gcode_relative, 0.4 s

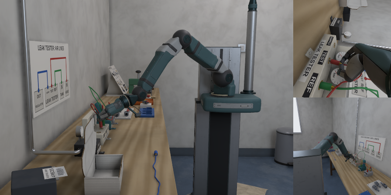R 422 -621 88, -11 -80 -59, 96 -25 16, 0, tips 16 35 107, 19 51 108, 7 45 63. Base. Camera 1791 -275 414, -98 -9 -15, -9 100 0

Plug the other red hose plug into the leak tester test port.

G91 G1 X-0.1 Y0.2 Z-4.1 A1.3 B-0.5 C-0.6 S0.0
